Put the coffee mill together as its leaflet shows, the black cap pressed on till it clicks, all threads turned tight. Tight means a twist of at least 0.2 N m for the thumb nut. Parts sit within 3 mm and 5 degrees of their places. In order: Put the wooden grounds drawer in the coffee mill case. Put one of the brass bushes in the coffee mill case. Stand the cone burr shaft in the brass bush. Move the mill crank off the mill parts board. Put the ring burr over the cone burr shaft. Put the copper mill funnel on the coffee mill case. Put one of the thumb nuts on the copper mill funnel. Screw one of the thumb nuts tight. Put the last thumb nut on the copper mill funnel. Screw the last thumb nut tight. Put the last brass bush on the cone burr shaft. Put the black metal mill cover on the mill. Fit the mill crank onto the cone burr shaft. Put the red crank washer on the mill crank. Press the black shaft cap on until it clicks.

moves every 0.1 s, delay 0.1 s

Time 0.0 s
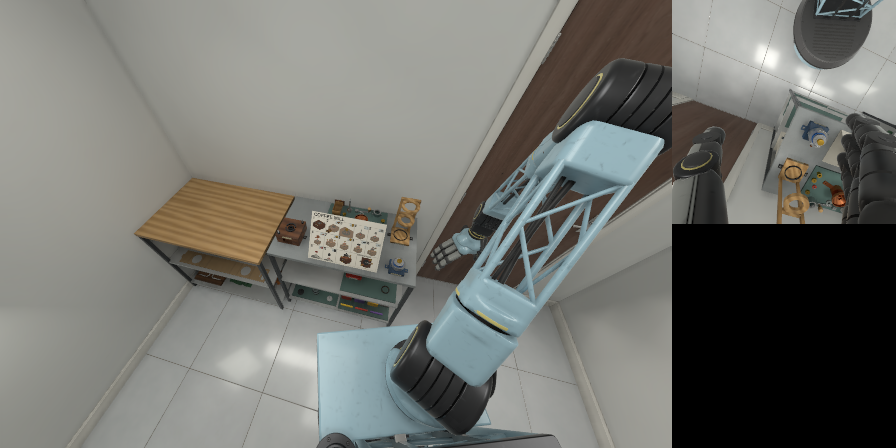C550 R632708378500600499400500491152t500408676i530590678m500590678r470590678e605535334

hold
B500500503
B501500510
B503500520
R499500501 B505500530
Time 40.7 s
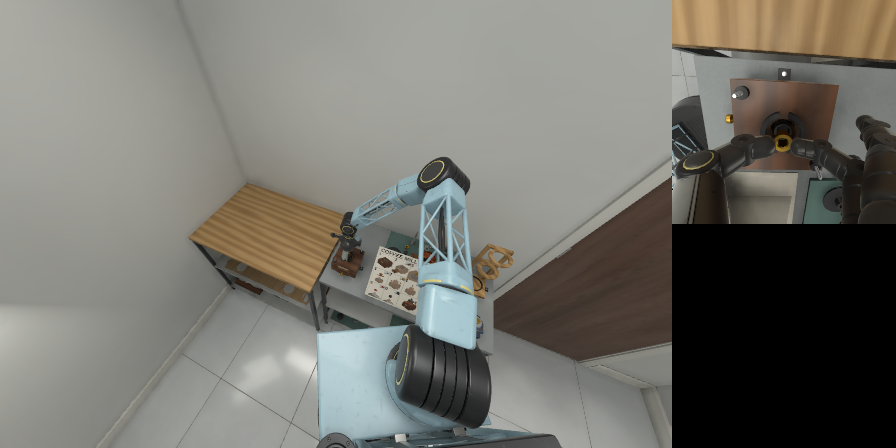C550 R519769423501600504539496592017t500478658i530601673m500518660r470600674e583610387

R499508500
R499507500
R500506500
hold
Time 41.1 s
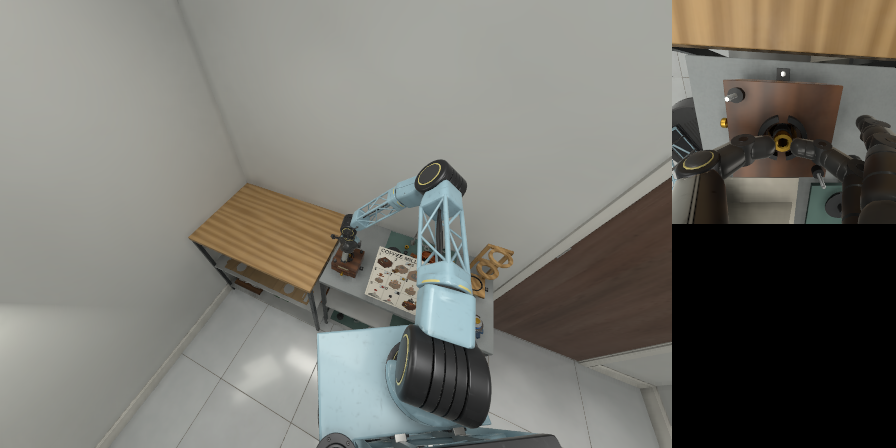C550 R519773423501600505540495592017t500478658i530601673m500518660r470600674e582612387

R500501500
R500500500
hold
hold
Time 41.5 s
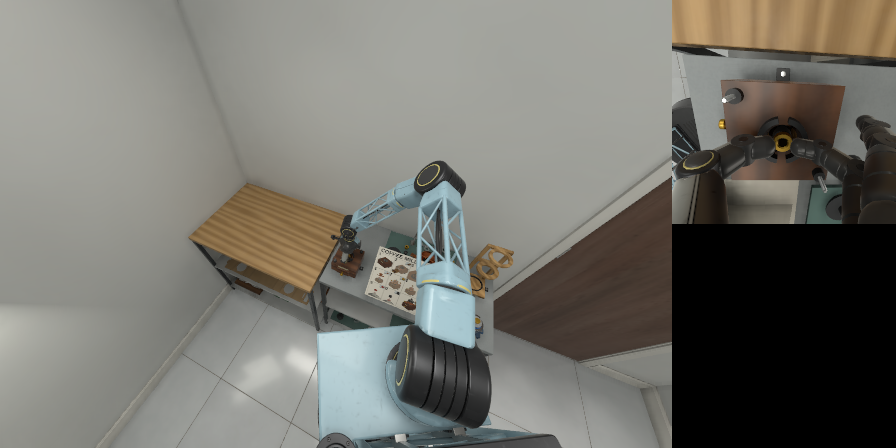C550 R519774423501600505540495592017t500478658i530601673m500518660r470600674e582613387

hold
hold
R501500500
hold
hold
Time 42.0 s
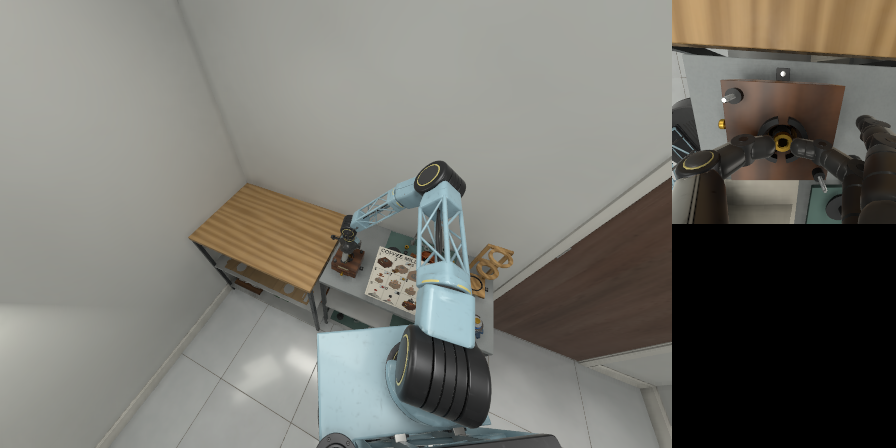C550 R519774423501600505540495592017t500478658i530601673m500518660r470600674e582613387

hold
R501500500t500502499m500497499
Rt500501500m500499500
Rt500499500m500501500
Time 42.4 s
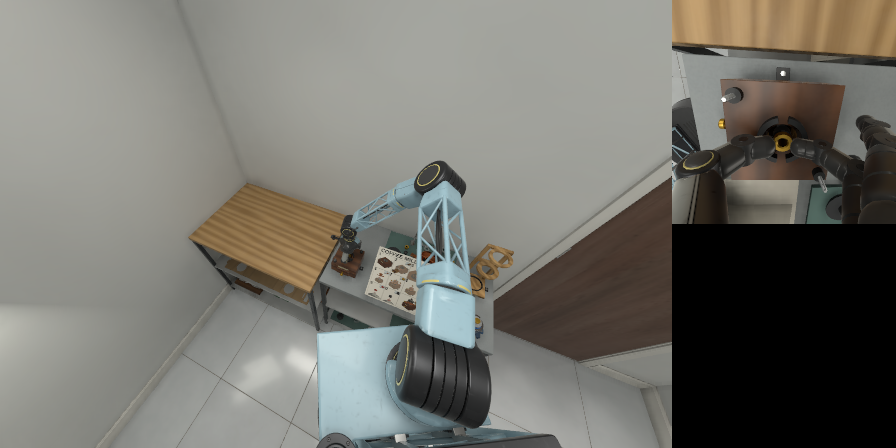C550 R519774423501600505540495592017t500478658i530601673m500518660r470600674e582613387

hold
Rt500498500m500502500
Rt500498500m500502500
Rt500494500m500504500
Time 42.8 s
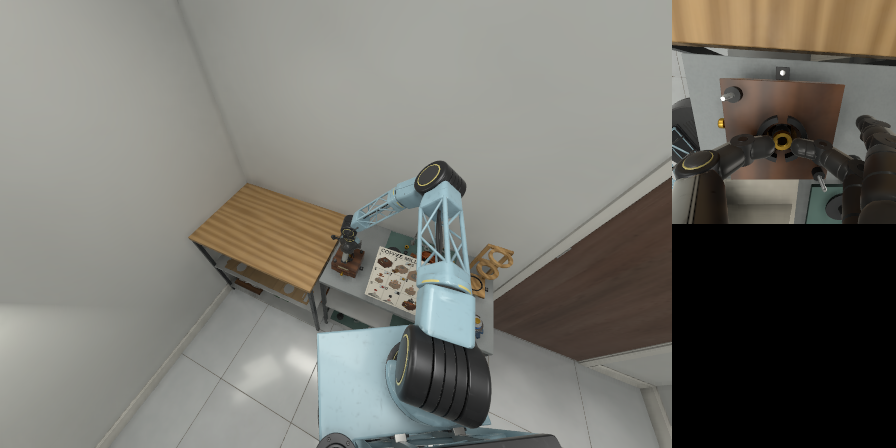C550 R520774423501600505540495592019t500477658i530601673m500519660r470600674e582613387

Rt500494500m500504500
Rt500494500
hold
hold
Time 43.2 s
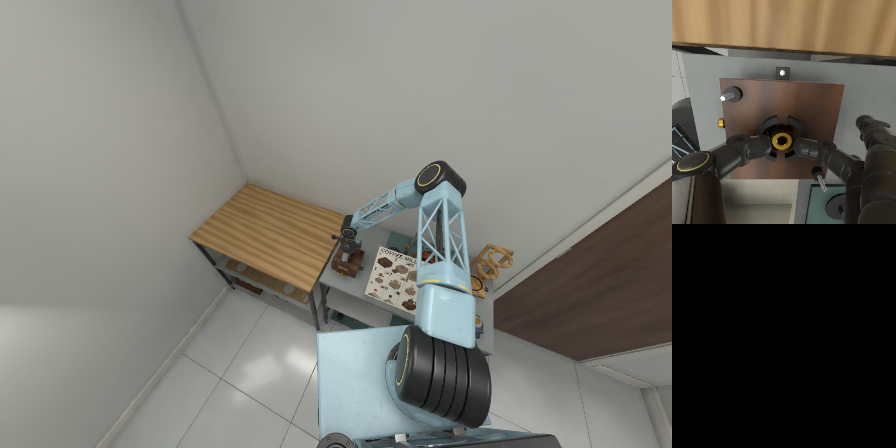C550 R520774423501600505540495592027t500472657i530601673m500523660r470600674e582613387

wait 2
Rt500499502
hold
R499499500
R499498500
R500494500t500500501
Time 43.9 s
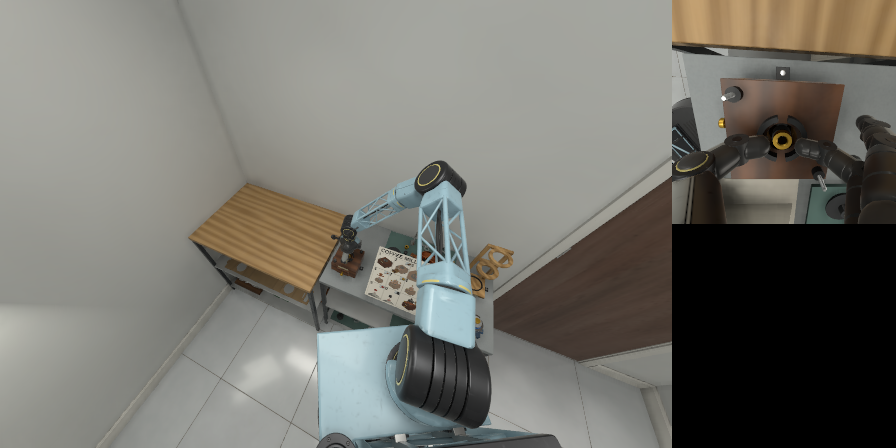C550 R519773423501600504540495592029t500471658i530601673m500523660r470600674e582613387

R500488500t500501500i500503498r500503498
R500484500t500503499i500513492m500501500r500513493
R500483500t500503499i500516490r500518489
R501487500i500515490r500517489
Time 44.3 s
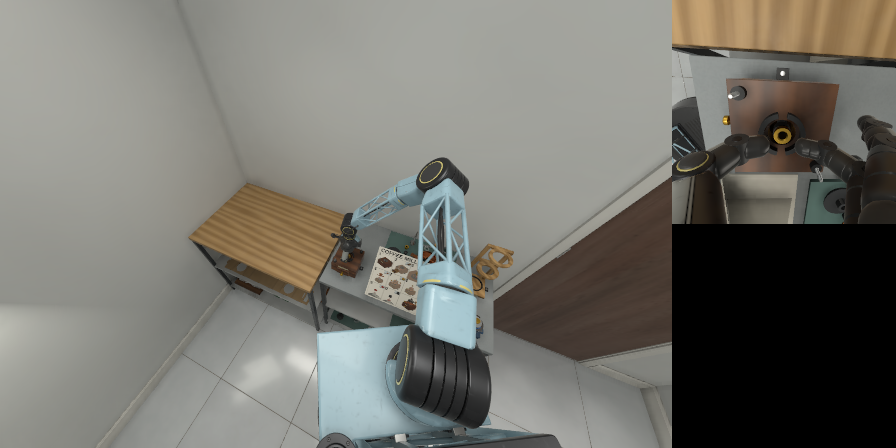C550 R519769423501600505540495592029t500471659i530605671m500523660r470604671e583609387

R500493499i500512491r500512491
R500497500i500508493r500508494
Rr500505496
Ri500503498
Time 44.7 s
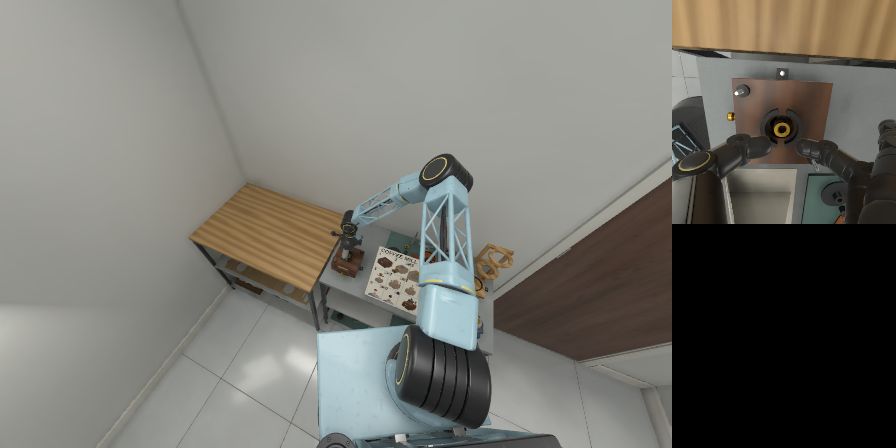C550 R519765423501600505540495592028t500473658i530622660m500524660r470622659e584606386

hold
hold
hold
hold
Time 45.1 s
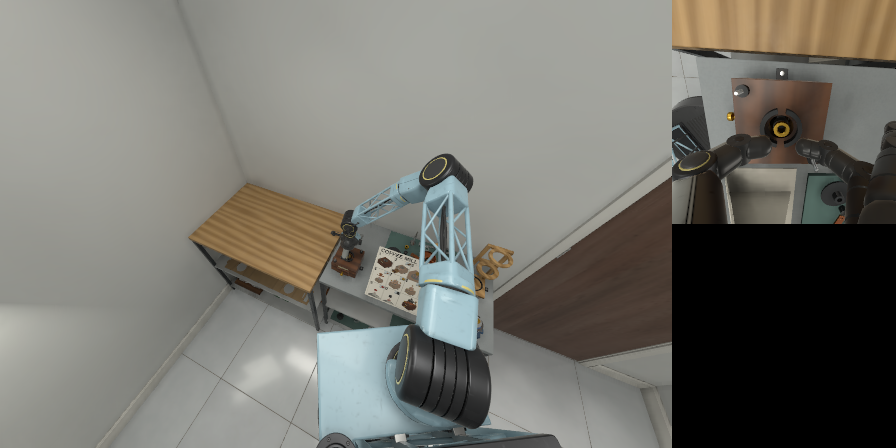C550 R520765423501600505540495591028t500473658i530625657m500524660r470624657e584606386

R499500499
hold
R499500500
hold
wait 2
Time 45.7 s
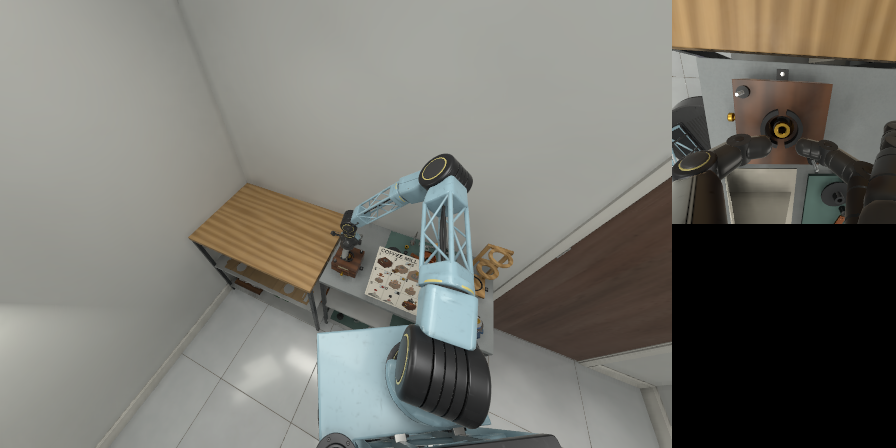C550 R519765423501600505540495592028t500473658i530624657m500524660r470624657e583606386

Rt500493508m500508507
Rt500474519m500528518
Rt500449520m500551519
Rt500447511m500556509
Rt500462502m500538500
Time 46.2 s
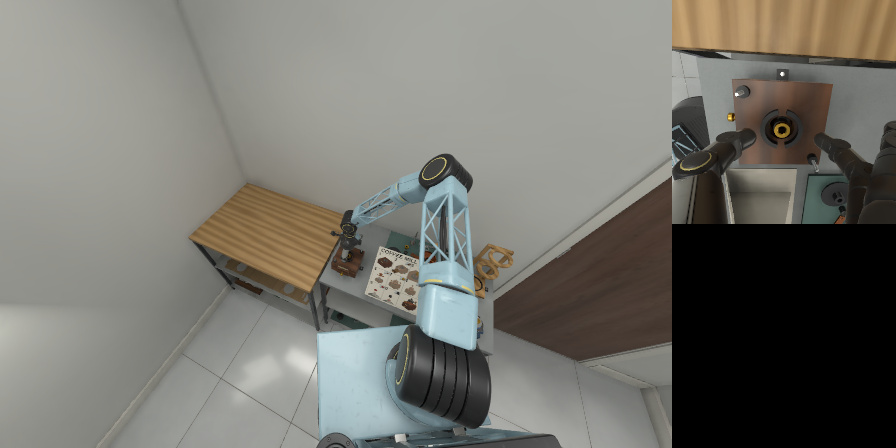C550 R519765423501600505540495592099t500440679i530624657m500562681r470624657e583606386

Rt500481498m500518497
Rt500488497
Rt500494498
R500499500t500498499m500499500
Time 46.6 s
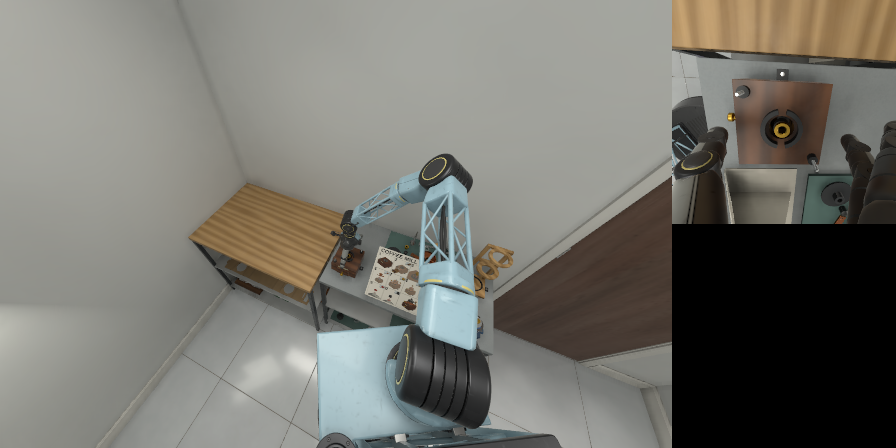C550 R519765423501600505540495592152t500410677i530624657m500590678r470624657e583606386

R500497500t500504499m500495500
R500492500t500507499m500492500
R500483499t500509499m500490499
R500474499t500510499m500490499
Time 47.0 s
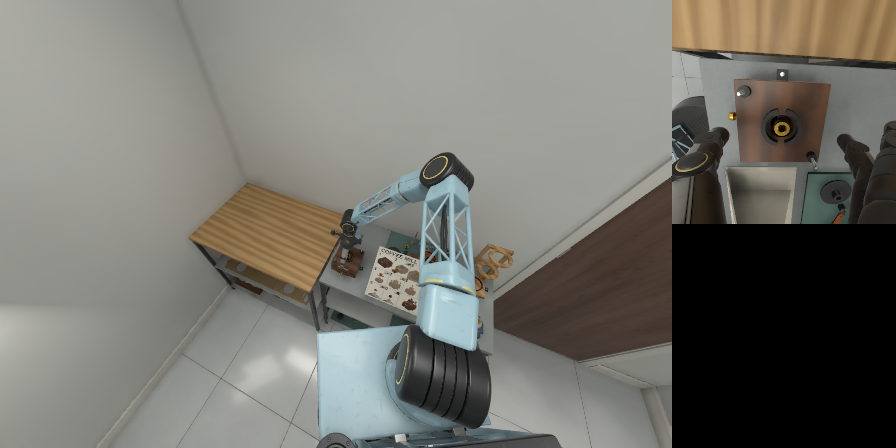C550 R519763423501600505540495591145t500414676i530624657m500583679r470624657e584605386

R500471500t500509500m500490500
R500473500t500508500m500490500
R501483500t500506500m500489500
R500492500t500506500m500489500
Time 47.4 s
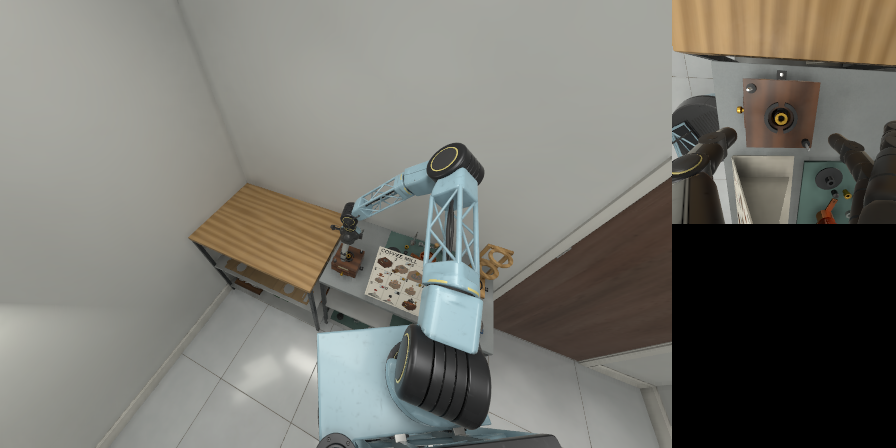C550 R519751423501600505540495591122t500425676i530624657m500570678r470624657e586596383

R499497500t500507499m500489500
Rt500508499m500489500
R501500500t500508499m500488500
Rt500508500m500488500
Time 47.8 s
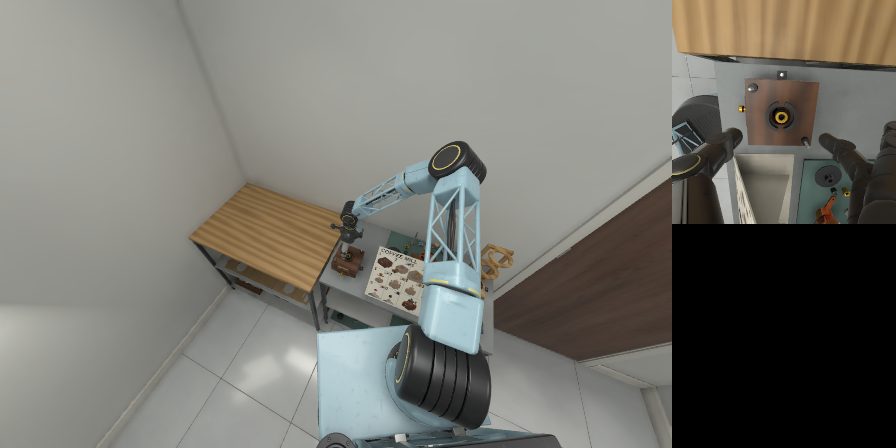C550 R519750423501600505540495591100t500433676i530624657m500556678r470624657e586595383

Rt500509500m500488500
R499500500t500509500m500488500
Rt500510500m500488500
Rt500510500m500488500
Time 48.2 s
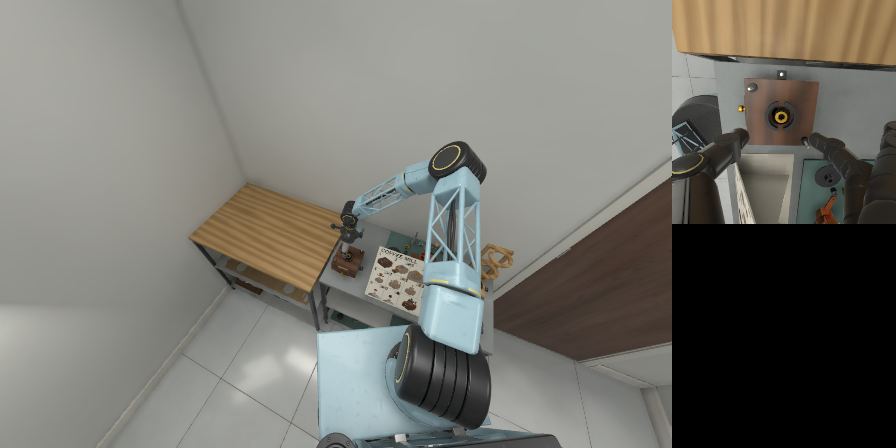C550 R519750423501600505540495591077t500442676i530624657m500542678r470624657e586595383

R501500501500499499500t500509500m500489500
R502501504501498499500t500510500m500489500
R503502509503498500500t500511500m500489500
R505503513505497501500t500512500m500495500
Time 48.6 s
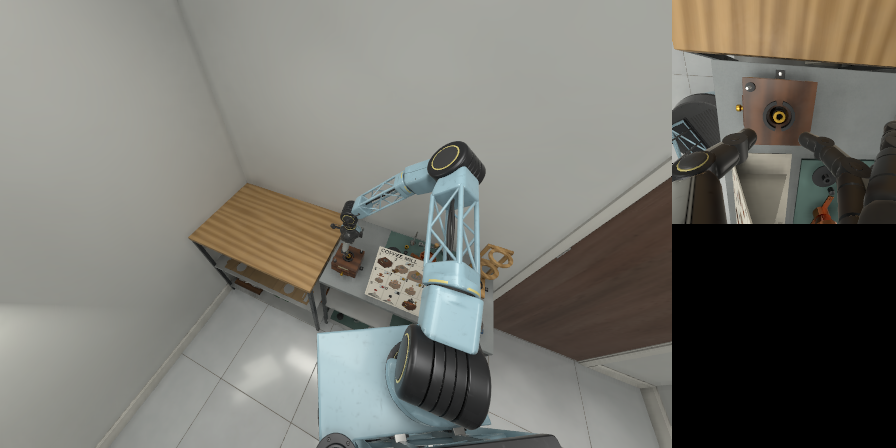C550 R520751424502600506538494592053t500453676i530624657m500529678r470624657e586595383

R507503517506495500500t500512500m500496500
R509503520507494500500t500512500m500498500e495498501
R509503524508493500500t500512500e493495501
R510503527509491500500t500501500m500498500e494496501
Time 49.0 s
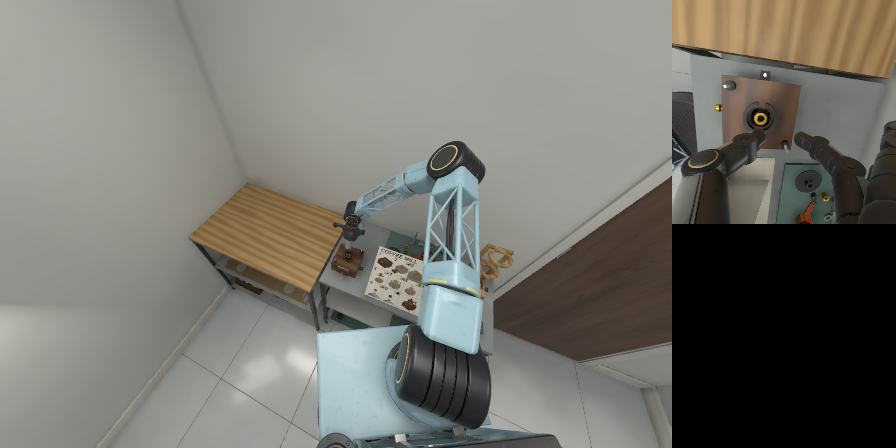C550 R523752432501599515531486594034t500466676i530624657m500523678r470624657e585595383

R512503529510490500500t500502499i500498502m500494498r500498501e496496500
R513502529510488500500t500502500i500500499m500499500r500500499e495496500
R512500530510486500500t500505500m500501500r500501499e494495500
R512499529510485499500i500501499e493496501
